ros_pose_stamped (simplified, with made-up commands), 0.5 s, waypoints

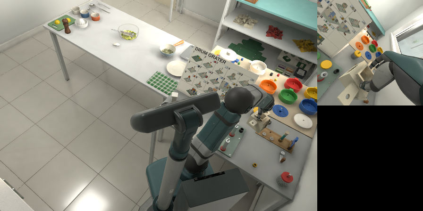R 263 -499 1129, -13 -9 -99, 55 -83 0, 31, tips 16 15 124, 16 77 125, 6 45 62. Base. Camera -320 345 2150, 59 -23 -78, -27 -96 7
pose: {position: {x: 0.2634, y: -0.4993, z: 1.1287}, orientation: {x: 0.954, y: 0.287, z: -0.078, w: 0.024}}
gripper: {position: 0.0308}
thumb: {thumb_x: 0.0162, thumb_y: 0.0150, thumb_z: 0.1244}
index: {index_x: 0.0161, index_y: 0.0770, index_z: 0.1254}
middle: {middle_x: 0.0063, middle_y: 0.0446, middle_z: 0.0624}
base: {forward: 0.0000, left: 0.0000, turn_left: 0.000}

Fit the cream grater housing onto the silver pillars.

pose: {position: {x: 0.2634, y: -0.4993, z: 1.1307}, orientation: {x: 0.956, y: 0.282, z: -0.074, w: 0.022}}
gripper: {position: 0.0163}
thumb: {thumb_x: 0.0184, thumb_y: 0.0403, thumb_z: 0.1193}
index: {index_x: 0.0180, index_y: 0.0530, index_z: 0.1199}
middle: {middle_x: 0.0063, middle_y: 0.0446, middle_z: 0.0623}
base: {forward: -0.0741, left: -0.0109, turn_left: 0.297}
